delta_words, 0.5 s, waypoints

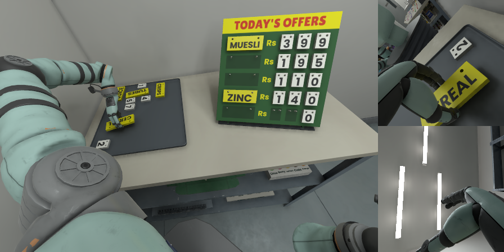R 224 168 13, -25 -89 39, 73 -44 -52, 81, tips 13 -10 103, 18 89 104, 3 90 105. L -351 446 439, 3 100 0, -26 1 97, 44, tips 13 -10 104, 18 -67 105, 4 -67 105. Base. Head 39 42. Camera 483, -8 75 65, 99 10 0

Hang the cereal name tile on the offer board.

R right 0 tipaway 0t500500500i500500500m500500500 L right 72 up 46 away 6 ccw 17 tipright 18 close 16t501479497i500514498m500508499 B500500500
